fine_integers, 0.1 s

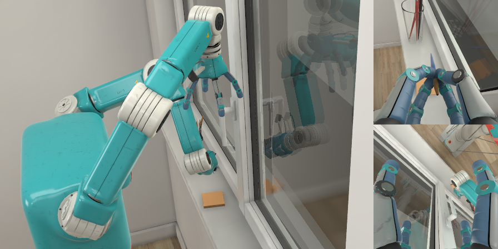R 402 -120 579, 0 0 -100, 0 100 0, 126, tips 0 -73 123, 72 0 123, 0 72 123, -72 0 123. L 444 172 184, 34 74 -59, 70 22 68, 1, tips 0 7 123, 9 0 123, 0 -8 123, -5 0 122. Camera 88 -1333 1237, 17 85 -50, 96 -25 -10
40187,-11970,57891,-1,-31408,-12,12610,0,-7254,12323,7235,0,12329,0,7235,12329,-7235,0,12329,44390,17196,18394,-13215,-24001,-13979,92,0,671,12267,938,0,12278,0,-761,12250,-546,0,12225

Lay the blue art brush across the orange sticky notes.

40169,-11911,57899,-1,-31415,-14,12610,0,-7253,12323,7235,0,12329,0,7235,12329,-7235,0,12329,44276,16296,14287,-13114,-23827,-14366,0,0,-414,11586,-653,0,11297,-100,843,11249,657,-100,11522
